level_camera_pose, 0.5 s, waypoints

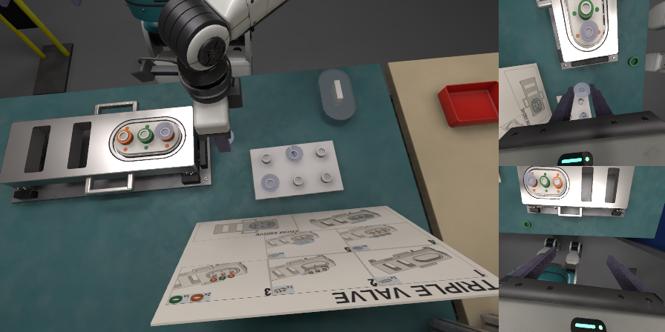R -400 357 461, 0 100 0, -100 0 3, 128. L -69 494 239, 0 100 0, -8 0 100, 40. Base. Camera 1476, -3 94 33, 100 4 0
R400589365500600500400500503128 L483623310500600500492500600040 B500500500

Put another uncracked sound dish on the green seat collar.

L452619313499600500492500600036
